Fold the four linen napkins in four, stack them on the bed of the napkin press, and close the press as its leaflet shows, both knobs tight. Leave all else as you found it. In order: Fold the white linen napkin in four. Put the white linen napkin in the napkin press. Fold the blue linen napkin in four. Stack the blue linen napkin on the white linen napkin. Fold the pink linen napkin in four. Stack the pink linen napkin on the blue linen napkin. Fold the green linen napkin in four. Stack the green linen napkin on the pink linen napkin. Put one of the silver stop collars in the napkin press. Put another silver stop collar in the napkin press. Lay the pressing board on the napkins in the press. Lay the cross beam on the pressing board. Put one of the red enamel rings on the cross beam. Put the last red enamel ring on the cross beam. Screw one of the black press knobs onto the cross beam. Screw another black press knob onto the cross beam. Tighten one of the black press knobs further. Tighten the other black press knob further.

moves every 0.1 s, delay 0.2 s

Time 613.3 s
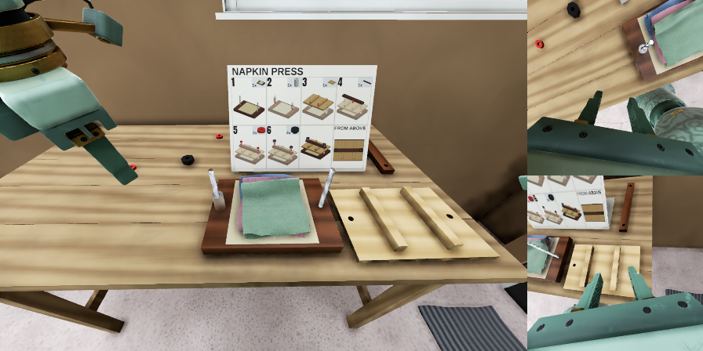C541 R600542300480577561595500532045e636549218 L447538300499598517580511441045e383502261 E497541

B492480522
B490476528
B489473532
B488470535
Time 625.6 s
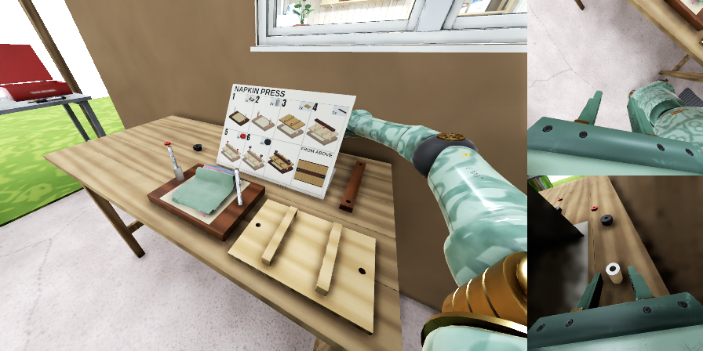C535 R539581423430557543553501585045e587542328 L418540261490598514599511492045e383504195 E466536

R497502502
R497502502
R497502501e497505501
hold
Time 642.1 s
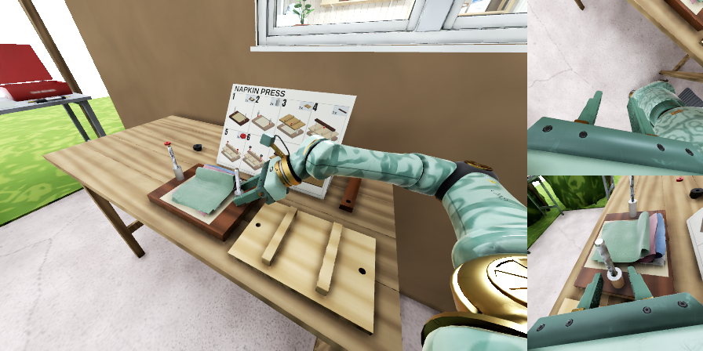C535 R483573335419557512515500599044e599552319 L418540261490598514599511492045e383504195 E466536

R521487496
R524489495503499497500
R527490495506497494500
R530491494506496493500
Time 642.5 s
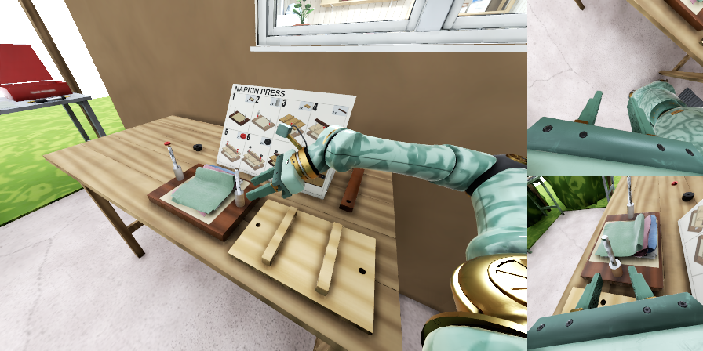C535 R492567334420558513514498599047e607544313 L418540261490598514599511492045e383504195 E466536

R533491493507495492500
R537491492507495492503
R538492493507496492500
R539493493507496492500
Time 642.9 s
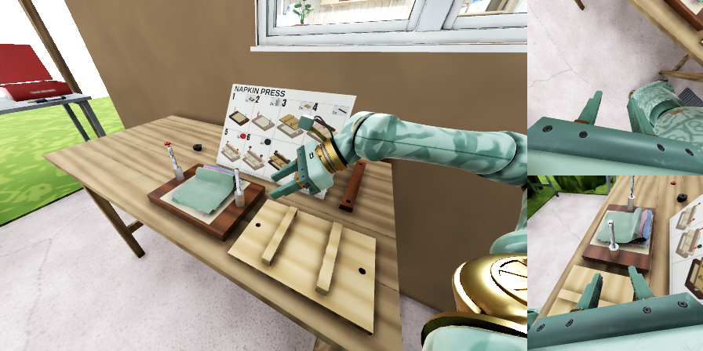C535 R507563331426566514507486599050e617534301 L418540261490598514599511492045e383504195 E466536

R540494493507495492500
R540495495507495492500e514488460
R539496496507496492500e511494462
R537498498507495492503
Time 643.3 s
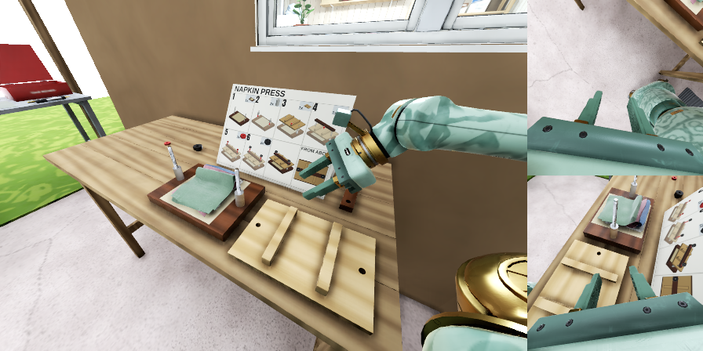C535 R524561329433572518498474597050e624525283 L418540261490598514599511492045e383504195 E466536

R535499500507493492500
R536501503506491492500
R538502505505490492500
R539503508504489492500
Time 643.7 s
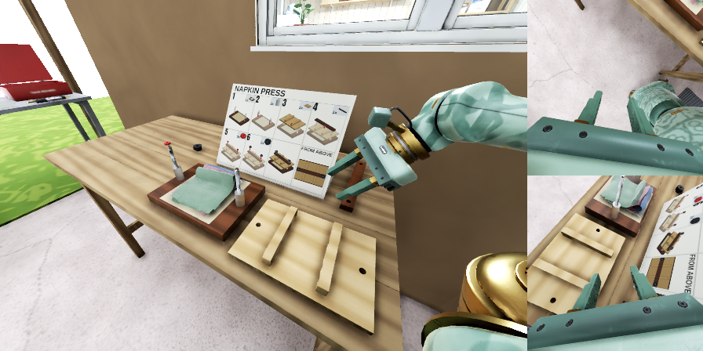C535 R541560328440578519484465592053e627524269 L418539261490598515599511492045e383504195 E466536

R540504510505489491500
R540505513505489491500
R539506515505489492503
R536507517505490492500
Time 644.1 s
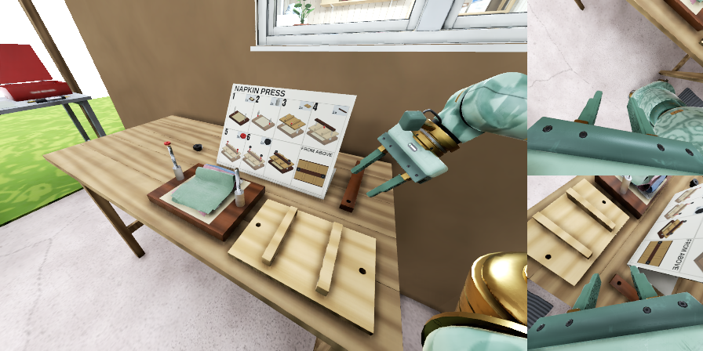C535 R558561333447584516464462585053e628525265 L418540261490598515599511492045e383504195 E466536

R535507520505490491500
R530507523505489491500e499506517
R525507525504489492500e498507522
R520507528501489492500
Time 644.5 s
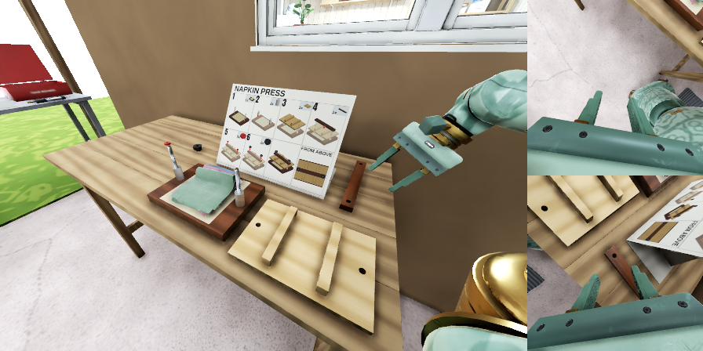C535 R573564341455588514447461575056e628527269 L418540261490598515599511492045e383504195 E466536

R515507530499490491500
R512508534496490490500
R510508537494490490500
R507509539493490491500
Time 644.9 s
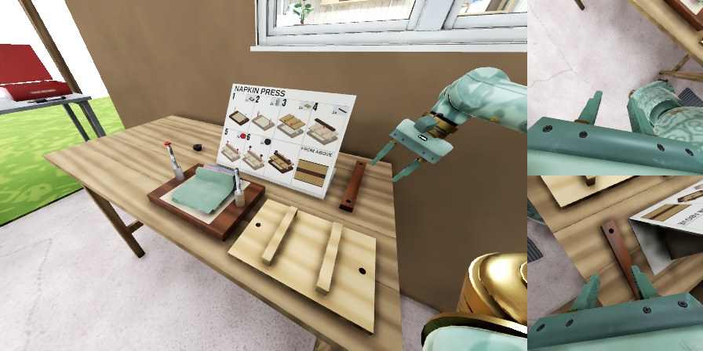C535 R581567355464593505430470565056e624529284 L418539261490598515599511492045e383504195 E466536

R504511537493491491500
R500514534493492490500
R497516531493494489500
R494515525494496490500e464517536
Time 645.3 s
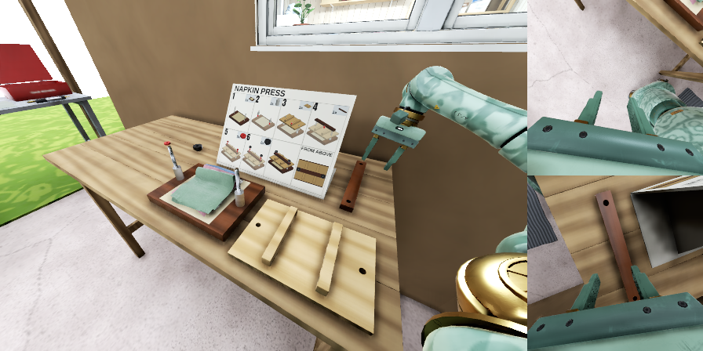C535 R583572371477597490418487556056e611539308 L418539261490598515599511492045e383504195 E466536

R492512517496497492500e473506524
R495506509
hold
hold
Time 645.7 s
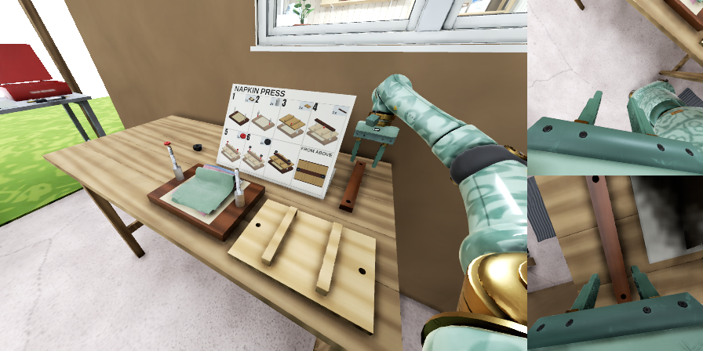C535 R580577379488598482415499553056e600543319 L418540261490598515599511492045e383504195 E466536

hold
R499502499
R499507498500500499496
R499511498
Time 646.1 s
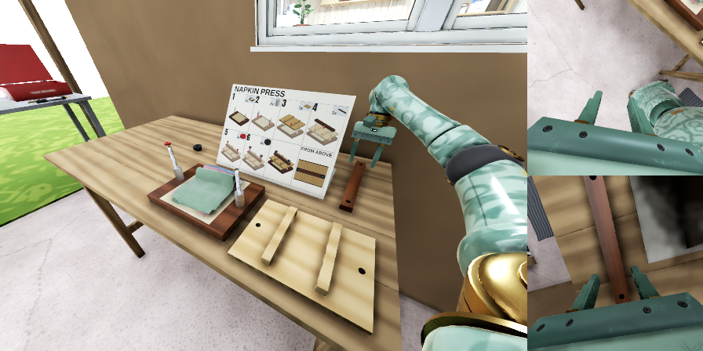C535 R580578379489598483415499553056e600544319 L418540261490598514599511492045e383504195 E466536

R498513497500500500495
R498515497
R498515497
R499512497
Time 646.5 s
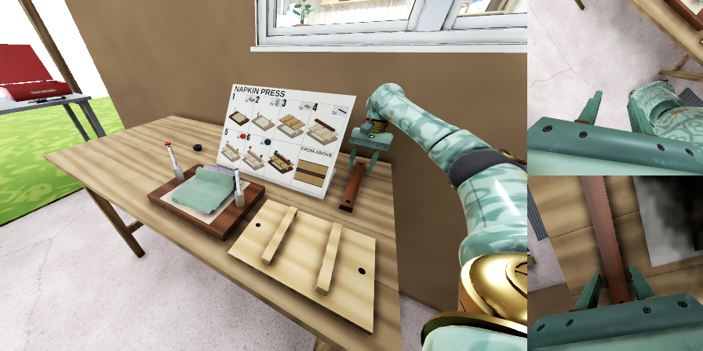C535 R579584378489598482415500553049e601546318 L418540261490598514599511492045e383504195 E466536

R499508498
hold
hold
hold
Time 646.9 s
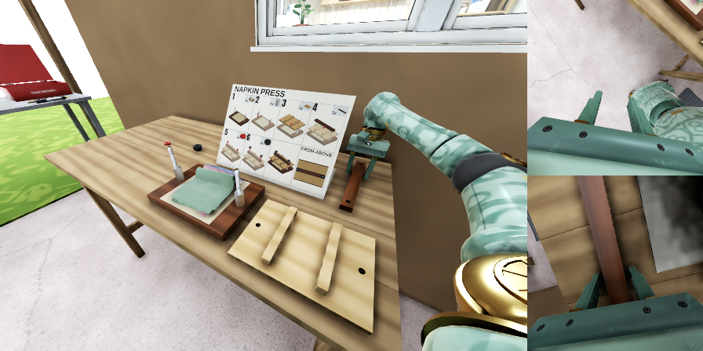C535 R579588377489598483415500553049e602546317 L418540261490598514599511492045e383504195 E466536

R500500499500500500460
R500500499500500500460
R501499500500500500467
hold
hold
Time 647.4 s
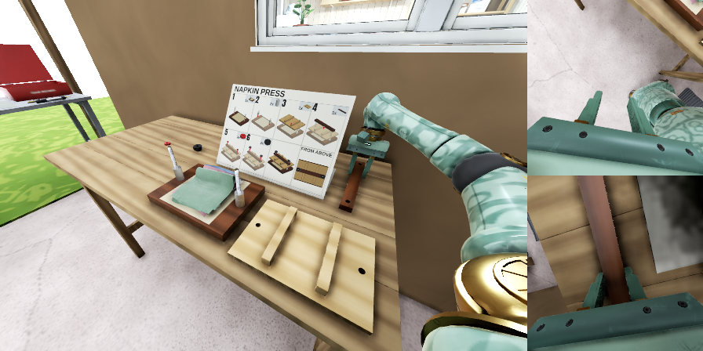C535 R579588377489598483415500553033e602547317 L418540261490598514599511492045e383504195 E466536

hold
hold
hold
R500499499
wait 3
R501494500
R502488501
R503482500
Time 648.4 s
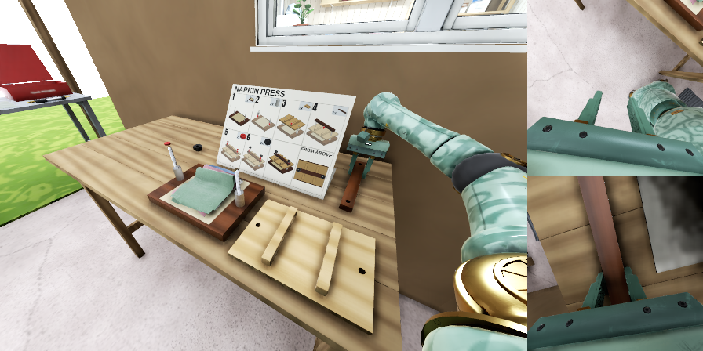C535 R579588377489598483415500553033e602546317 L418540261490598514599511492045e383504195 E466536

R504479498
R507478496
R509479494
R509483494
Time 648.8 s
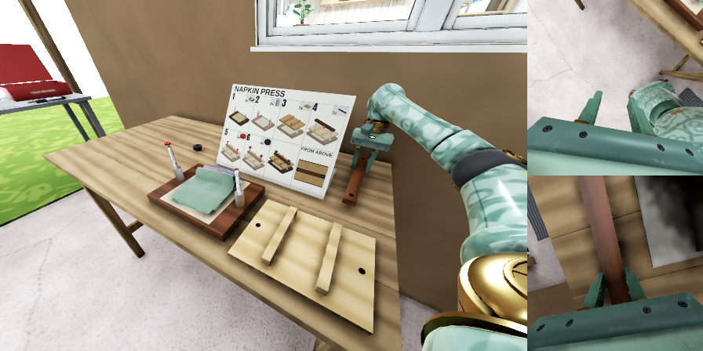C535 R580581377489598483415500553033e602545318 L418540261490598514599511492045e383504195 E466536

R507488495
R504494496
hold
hold
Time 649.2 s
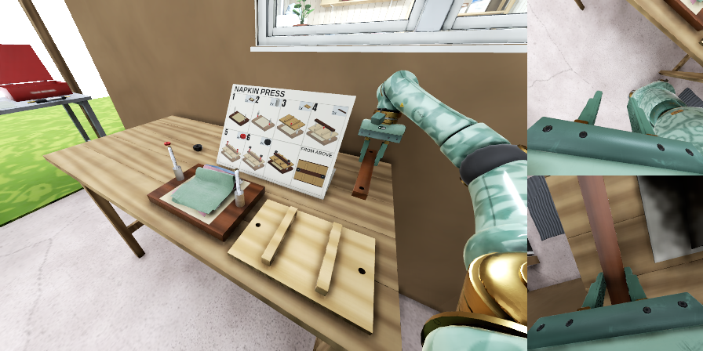C535 R584574375489598483415500553033e603542316 L418540261490598514599511492045e383504195 E466536

hold
B501501498
B502505492
B505511484
B508516475
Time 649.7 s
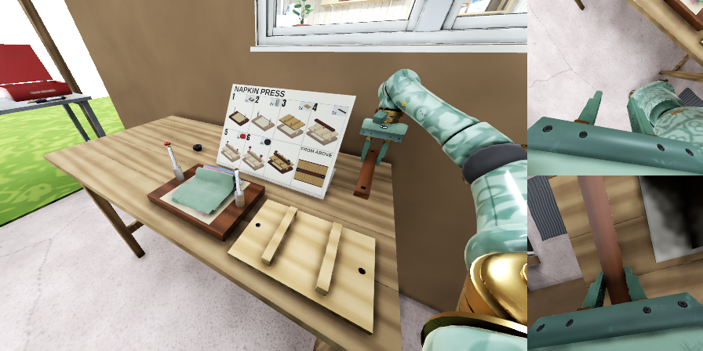C535 R584574375489598483415500553033e604542316 L418540261490598514599511492045e383504196 E466536

B511521467
B513526459
B515530452
B518534446
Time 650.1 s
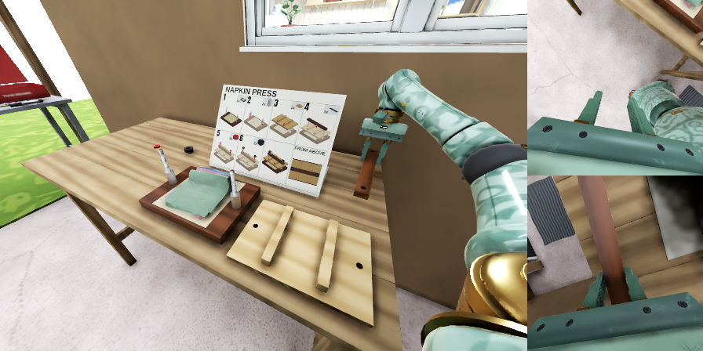C535 R584574375489598483415500553033e604541314 L418540261490598514599511492045e381504197 E466536

B521539439
R499500500499500500500 B522542435
B524544430
B525546426
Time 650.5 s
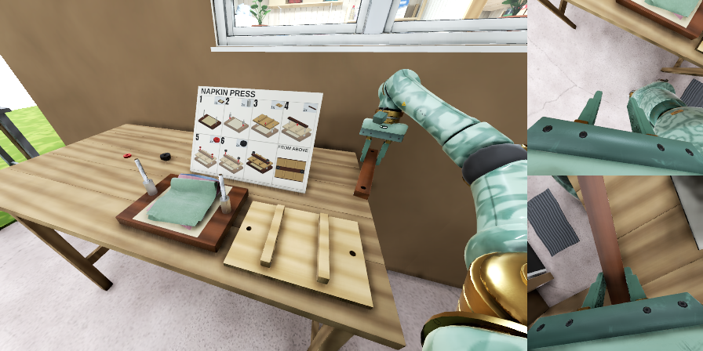C535 R584574375489598483415500553033e604542316 L418540261490598514599511492045e383504195 E466536

B526547424
B527549422
B527549421
B527548422
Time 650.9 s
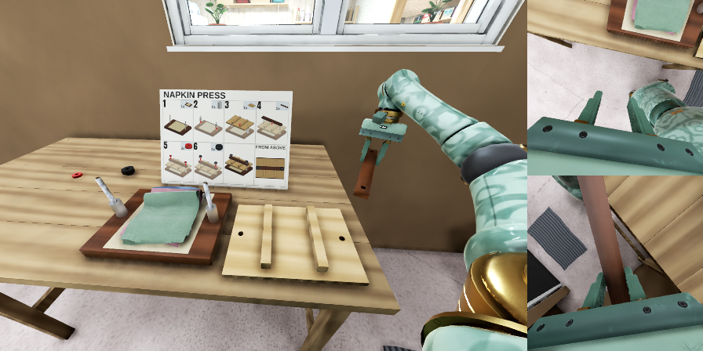C535 R584574375489598482415500553033e604542313 L418540261490598514599511492045e380504199 E466536

B527548423
B526547425
B524545428
B523543432
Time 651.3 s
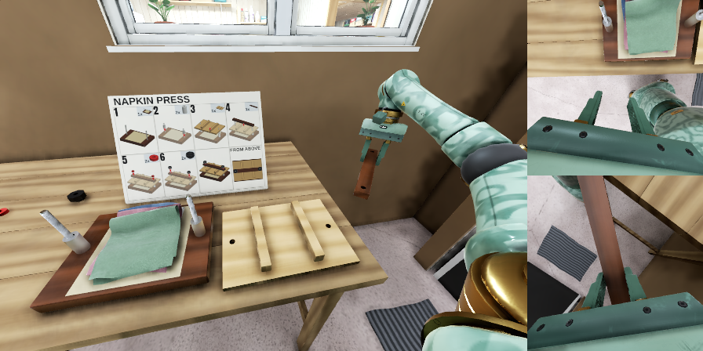C535 R584574375489598482415500553033e604542314 L418540261490598514599511492045e380504199 E466536

B521539439
B519536443
B516531450
B514527456
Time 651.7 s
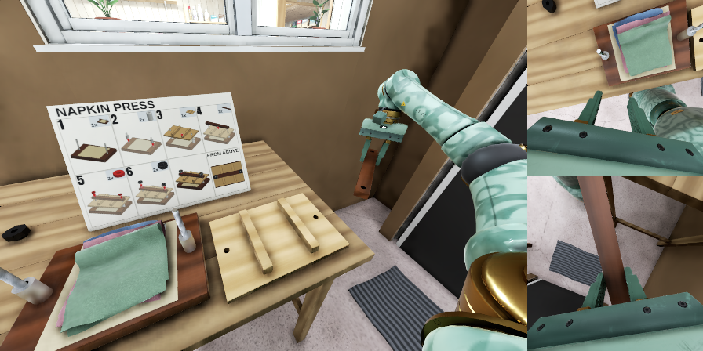C535 R584574375489598482415500553033e604542314 L418540261490598514599511492045e381504198 E466536

B512523464
B509518472
B506513480
B503507489
